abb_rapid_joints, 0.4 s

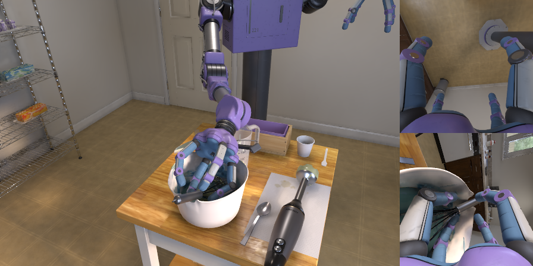R joints 47 9 51 -26 -50 118, 926 -519 127, 74 -58 -36, -35 -77 53, 66, tips 0 -43 179, 42 0 179, 0 42 178, -42 0 178. L joints 24 121 134 -86 107 -88, 329 363 347, 0 0 -100, 0 -100 0, 195, tips 0 110 179, 110 0 179, 0 -110 179, -110 0 179. Camera 1495 -614 626, -85 16 -51, 21 98 -4
T_ROB_R: MoveAbsJ [47.5,9.5,51.2,-26.4,-50.5,118.4], vmax, fine, tool0;
T_ROB_R: g_MoveTo 65.6;
T_ROB_R: Set_thumb [0.0,-43.2,178.8];
T_ROB_R: Set_index [42.1,-0.2,178.9];
T_ROB_R: Set_middle [-0.3,42.1,178.4];
T_ROB_R: Set_ring [-42.0,0.1,178.3];
T_ROB_L: MoveAbsJ [23.9,121.0,133.5,-85.7,107.1,-87.8], vmax, fine, tool0;
T_ROB_L: g_MoveTo 195.4;
T_ROB_L: Set_thumb [0.0,109.8,178.8];
T_ROB_L: Set_index [109.9,0.0,178.8];
T_ROB_L: Set_middle [0.0,-109.9,178.8];
T_ROB_L: Set_ring [-109.9,0.0,178.8];

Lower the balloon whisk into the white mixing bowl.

T_ROB_R: MoveAbsJ [48.0,9.7,56.9,-20.6,-56.3,114.5], vmax, fine, tool0;
T_ROB_R: g_MoveTo 90.1;
T_ROB_R: Set_thumb [0.0,-55.1,178.6];
T_ROB_R: Set_index [54.6,-0.2,178.8];
T_ROB_R: Set_middle [-0.3,54.7,178.4];
T_ROB_R: Set_ring [-54.7,0.1,178.2];
